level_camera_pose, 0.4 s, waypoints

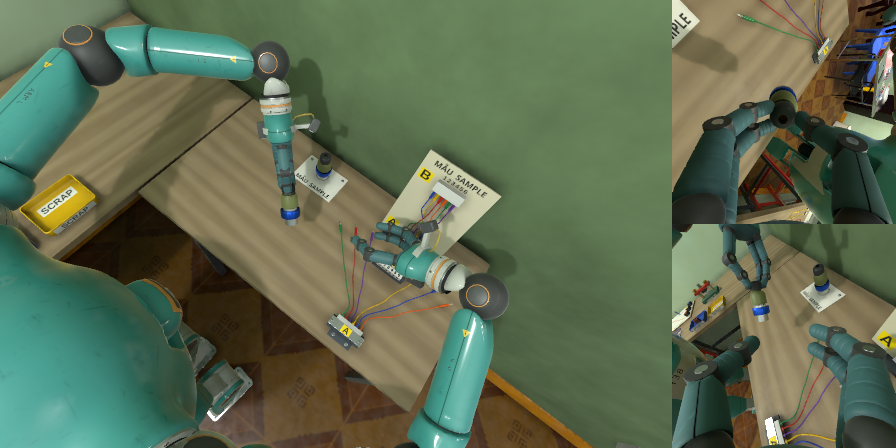R 146 608 247, -63 50 59, 78 41 48, 54, tips 0 -36 146, 12 35 147, -12 35 147. L -27 628 368, 16 75 -64, 9 -65 -75, 19, tips 0 19 145, 12 -18 147, -12 -16 146. Camera 794, 11 91 40, 99 -12 0
R536652312437550559578541548054t500500500i500500500m500500500 L493657342516575436509435425019t500500500i500500500m500500500

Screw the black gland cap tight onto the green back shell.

R532648313432540562573544552054 L491649344534551421571431487005t500479490i500520492m500515494
